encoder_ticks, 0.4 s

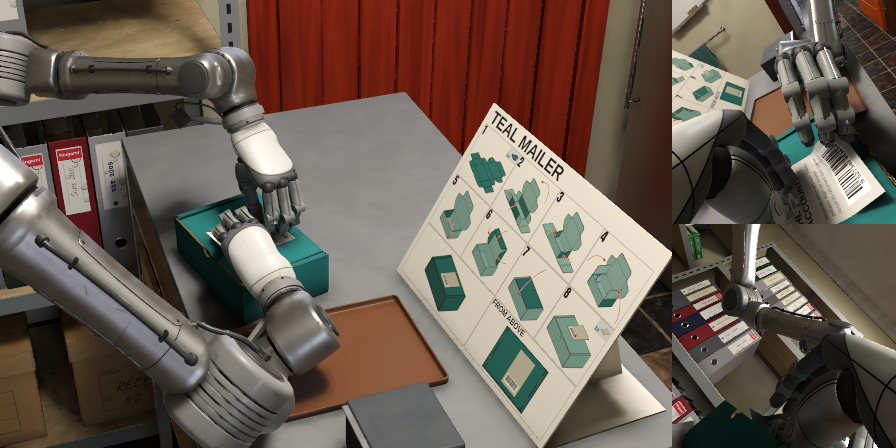R joints 26 45 -69 84 13 51 12, 547 -81 957, 39 83 -40, -13 47 87, 11, tips 17 38 134, 25 65 135, 7 65 135, -11 66 131. L joints 51 19 -52 84 73 -67 -36, 622 -64 951, 0 -1 -100, 5 100 -1, 7, tips 18 -43 131, 24 -64 133, 7 -67 134, -12 -73 131. Torso joints 874. Base. Camera -217 -1164 1864, 56 62 -55, 74 -67 0
2348,2558,1261,3003,2200,2627,2185,11,17,38,134,25,65,135,7,65,135,-11,66,131,2632,2267,1457,2998,2881,1287,1640,7,18,-43,131,24,-64,133,7,-67,134,-12,-73,131,874,0,0,2048

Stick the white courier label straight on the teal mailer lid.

2347,2557,1260,3001,2200,2628,2185,9,17,39,133,25,65,136,7,65,135,-11,66,131,2613,2281,1453,3035,2868,1287,1657,26,15,-29,134,25,-71,135,7,-72,135,-12,-72,131,875,0,0,2048
